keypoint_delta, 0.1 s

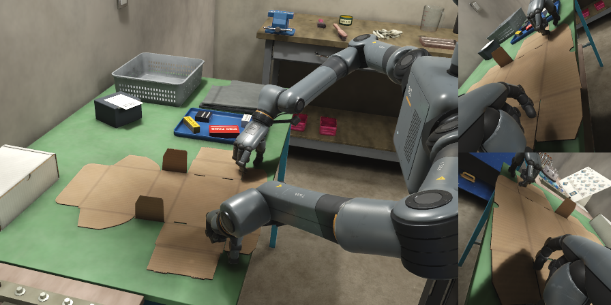R 92 678 1127, -5 100 -6, -65 -7 -75, 29, tips 17 15 108, 27 78 109, 6 44 75, -13 40 67. L 28 678 778, -3 100 7, 33 8 -94, 29, tips 17 -15 108, 27 -77 109, 6 -44 75, -13 -40 67. Base. Camera 1548, 2 49 87, 100 -5 0

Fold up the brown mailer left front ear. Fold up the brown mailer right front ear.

R500500504502501504497500496t500500500i500500499m500500500r500500500 L505500502502501497497500505t500500500i500500499m500500500r500500500 B500500500
